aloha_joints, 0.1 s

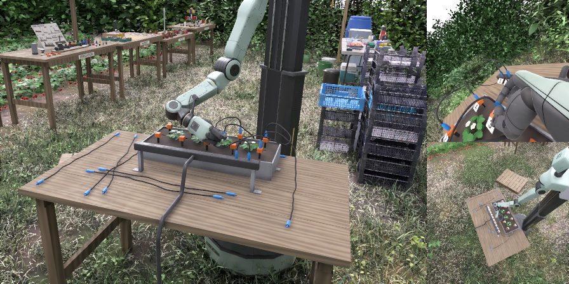R joints -5 19 50 61 -103 -44, 399 233 920, -83 32 -45, 37 93 -2, 0, tips 20 43 128, 25 66 131, 8 54 76, -14 52 67. Torso joints 819. Base. Camera 1276 1452 1507, -51 -77 -38, -84 54 3
[-0.089, 0.335, 0.879, 1.057, -1.789, -0.768, 0.00, 0.020, 0.043, 0.128, 0.025, 0.066, 0.131, 0.008, 0.054, 0.076, -0.014, 0.052, 0.067, 0.819, 0.000, 0.000, 0.000]

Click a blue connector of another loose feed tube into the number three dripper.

[-0.089, 0.333, 0.883, 1.057, -1.789, -0.766, 0.00, 0.026, 0.066, 0.115, 0.030, 0.043, 0.116, 0.008, 0.054, 0.076, -0.014, 0.052, 0.068, 0.819, 0.000, 0.000, 0.000]
